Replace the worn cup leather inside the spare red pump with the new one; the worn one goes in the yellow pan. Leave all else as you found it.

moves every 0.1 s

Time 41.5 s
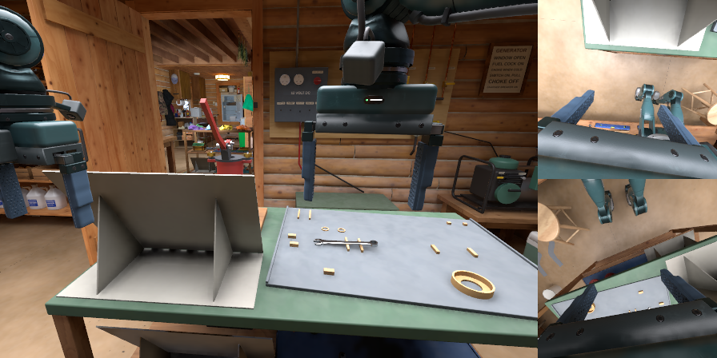C517 R525530318499600500403499523110e572489259 L423540324500600499597500477110e386503261 E514516

hold
R500498500 L500498500
R500493500e500493500 L500493500e500493500
R500487500e500486500 L500487500e500486500
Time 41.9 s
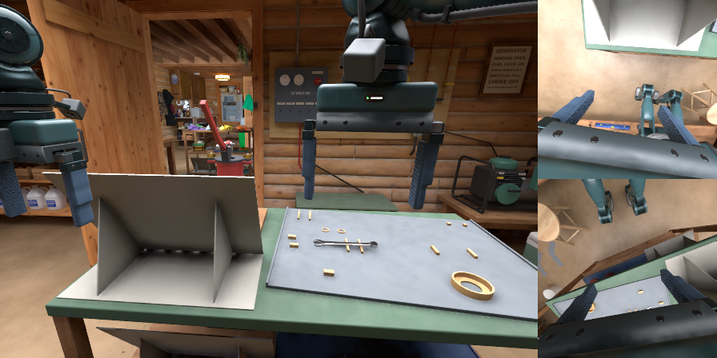C517 R525529318499600500403499523110e572489259 L423539324500600499597500477110e387504261 E514516

R500481500e500480500 L500481500e500481500
R500476500e499479500 L500476500e501478500
R500473500e498478500 L500474500e502477500
R500477500e499479500 L500477500e501478500
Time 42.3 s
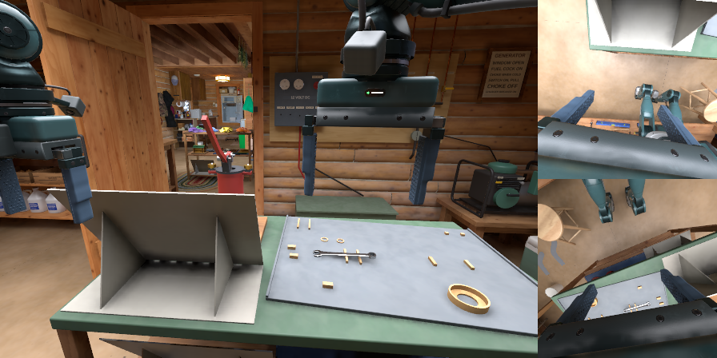C517 R525528318499600501403499523110e571489259 L423538324500600499597500477110e387504261 E514516

R500479500e500479500 L500479500e500479500
R500480500e501479500 L500480500e500479500
R500480500e501479500 L500479500e500479500
R500480500e501479500 L500479500e500479500
